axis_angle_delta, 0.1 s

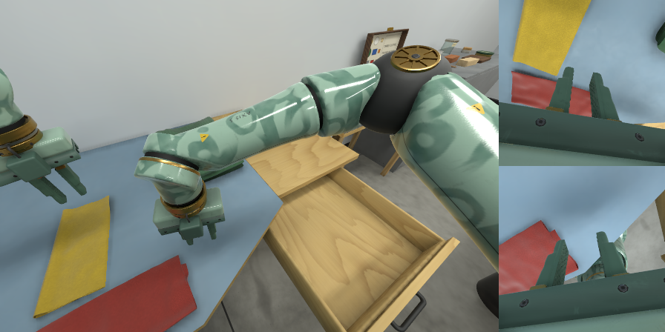R 373 89 923, 1 -1 -100, 20 -98 1, 38. L 432 340 1012, 0 -1 -100, 60 -80 1, 22. Base. Head -3 43. Camera 182 -4 1300, 73 -4 -68, -5 -100 0

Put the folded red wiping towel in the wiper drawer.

right position: 0.0 0.0 0.0; rotation: 0.93 -0.36 -0.04 0.1
left position: 0.0 0.0 0.0; rotation: 0.91 0.40 -0.11 0.1
base: -1.1 -0.3 6.1
head: -0.2 0.0
